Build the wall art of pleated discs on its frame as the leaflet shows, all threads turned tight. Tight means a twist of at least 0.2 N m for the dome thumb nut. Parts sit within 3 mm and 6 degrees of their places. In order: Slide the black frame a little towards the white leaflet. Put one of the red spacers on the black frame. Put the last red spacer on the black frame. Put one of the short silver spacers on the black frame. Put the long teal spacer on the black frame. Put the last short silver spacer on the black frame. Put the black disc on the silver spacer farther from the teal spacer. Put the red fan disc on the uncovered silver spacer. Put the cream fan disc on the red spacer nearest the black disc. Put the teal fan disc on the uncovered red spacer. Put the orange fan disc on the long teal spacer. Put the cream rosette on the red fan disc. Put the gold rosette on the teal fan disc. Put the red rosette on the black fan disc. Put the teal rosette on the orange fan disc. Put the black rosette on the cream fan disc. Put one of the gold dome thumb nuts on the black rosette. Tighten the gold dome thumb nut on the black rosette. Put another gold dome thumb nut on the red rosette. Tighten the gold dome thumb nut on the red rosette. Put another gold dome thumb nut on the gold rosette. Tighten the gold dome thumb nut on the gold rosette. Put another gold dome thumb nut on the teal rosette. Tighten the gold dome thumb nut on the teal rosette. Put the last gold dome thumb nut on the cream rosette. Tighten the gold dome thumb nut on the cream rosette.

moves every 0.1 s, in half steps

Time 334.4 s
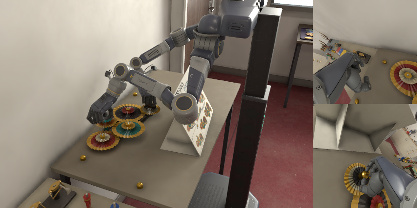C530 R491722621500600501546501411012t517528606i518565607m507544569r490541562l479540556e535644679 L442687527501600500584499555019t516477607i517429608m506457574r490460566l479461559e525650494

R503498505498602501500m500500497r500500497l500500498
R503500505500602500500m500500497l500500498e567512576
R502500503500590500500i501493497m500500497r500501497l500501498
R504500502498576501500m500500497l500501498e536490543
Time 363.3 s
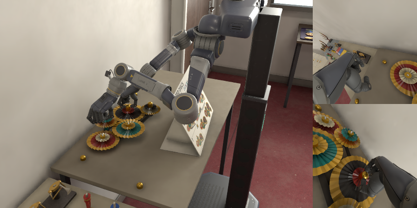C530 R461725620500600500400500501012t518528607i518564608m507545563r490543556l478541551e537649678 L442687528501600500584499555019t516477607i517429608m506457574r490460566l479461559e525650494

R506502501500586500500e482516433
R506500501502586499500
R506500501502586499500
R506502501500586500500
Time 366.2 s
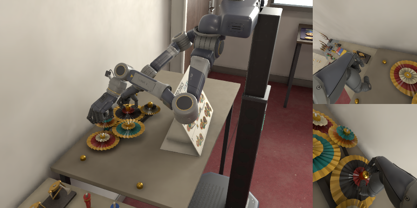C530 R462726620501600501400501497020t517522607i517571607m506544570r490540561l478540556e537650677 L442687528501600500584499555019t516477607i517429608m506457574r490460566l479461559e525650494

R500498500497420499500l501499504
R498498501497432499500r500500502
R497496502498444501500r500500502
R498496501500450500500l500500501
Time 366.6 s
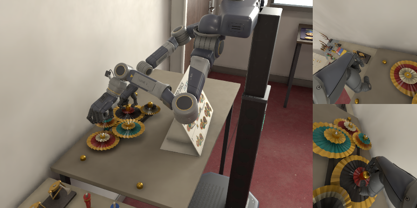C530 R461726620501600500413501450020t517522607i517571607m506544574r490539565l479539559e536644683 L442687528501600500584499555019t516477607i517429608m506457574r490460566l479461559e525650494

R498498501500452500500r500501502
R500496500499452503500
R502498499498450501500
R503500501500442500500
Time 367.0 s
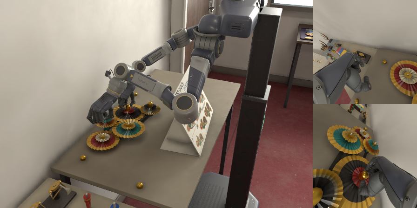C530 R461725620501600500438501422020t517522607i517571607m506544574r490540566l478539560e537646681 L442687528501600500584500555019t516477607i517429608m506457574r490460566l479461559e525650494

R503500498500432500500
R505498497498442501500
R503496498499470503500
R503496501501490502500
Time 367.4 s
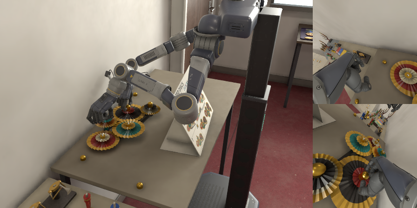C530 R461725619500600500466500406020t517522607i517571607m506544574r490540566l478539560e534649672 L442687527501600500584499555019t516477607i517429608m506457574r490460566l479461559e525650494

R504498502
hold
hold
R501498502500504500500t500508500i500493501
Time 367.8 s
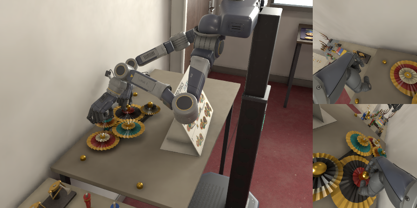C530 R461725619500600500467500406020t517523607i517571607m506544574r490540566l478539560e534648672 L442687528501600500584499555019t516477607i517429608m506457574r490460566l479461559e525650494

R501496502500506500500i500495500
R504496502500506500500t500503499i500498499m500500499r500500499l500500499
Rt501504498i501497498m500500497r500500497l501500497e498494504
R503498501500504500500t501506497i501494497
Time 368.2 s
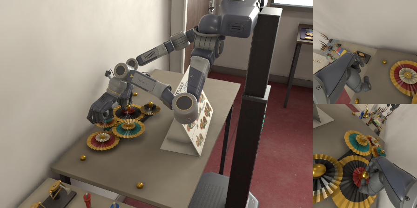C530 R461725620501600500463500407013t517528606i517567607m506544573r490540565l478539559e534648673 L442687528501600500584499555019t516477607i517429608m506457574r490460566l479461559e525650494

R503498501500510500500i501495498m501500497r500500497l501501497
R503498501501534502500t501507497i501494498m501500497r500500497l501501497
R503498501501556502500i501494498m500500497r500500497
R504496502498560501500m500500497r500500497l500500498e505478537
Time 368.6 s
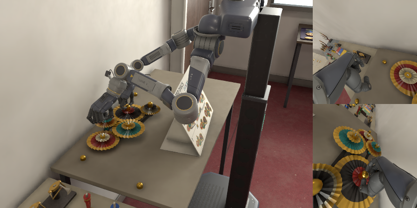C530 R461725620500600501438501422011t517528606i518565607m506544568r490540561l479540555e537647679 L442687528501600500584499555019t516477607i517429608m506457574r490460566l479461559e525650494

R504496499498554501500m500500497r500500497l500500498
R504498499500550500500t501508498i501493498m500500497l500500498e498484511
R504498499499548498500t501508497m500500497r500501497l500501498
R504498499499548498500
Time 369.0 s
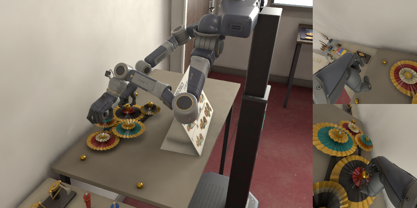C530 R461725620500600500414500450011t516529606i518565607m506544564r490541557l479541552e536643683 L442687528501600500584499555019t516477607i517429608m506457574r490460566l479461559e525650494

R504498499500550500500
R504498499500560500500m500501499r499501499l500501499
R503498501500572500500
R503498501500586500500e494532451
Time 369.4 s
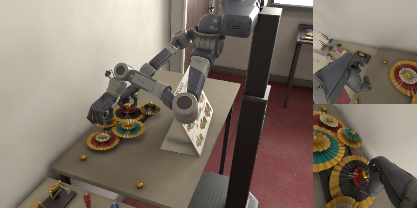C530 R462725620500600499400500495011t516529606i518565607m506545563r490542556l478542551e537648680 L442687528501600500584500555019t516477607i517429608m506457574r490460566l479461559e525650494

R503498501502596499500r500502499
R503498501502600499500e476516413
R503498501502602499500
R503498501502602499500
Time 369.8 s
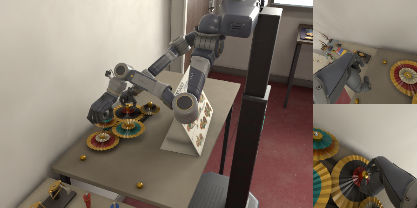C530 R462725620500600499423500564011t516528607i518565607m506545563r490543556l478542551e533652663 L442687527501600500584500555019t516477607i517429608m506457574r490460566l479461559e525650494

R503498501502600499500
R506500501502572499500
R507498500501534497500
R508498502
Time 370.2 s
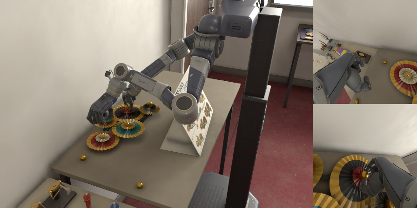C530 R461725620500600500457500590011t516529606i518565608m506545563r490543556l478542551e531650645 L442687527501600500584499555019t516477607i517429608m506457574r490460566l479461559e525650494

hold
hold
hold
R506498501500498500500t501506498i501495498e497494502
